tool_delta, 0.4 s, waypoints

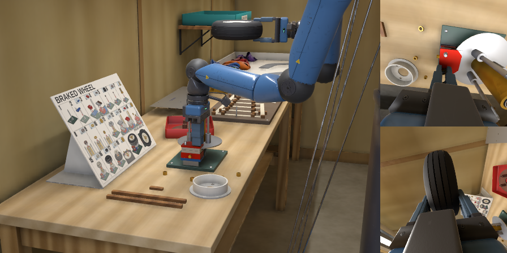R 263 155 1937, -99 0 16, 0 100 0, 68. L 22 460 1441, 0 100 0, 35 0 94, 12. Camera 556, 0 28 96, 100 1 0

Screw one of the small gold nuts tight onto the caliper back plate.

R499497499503500500490 L499499499500500599488
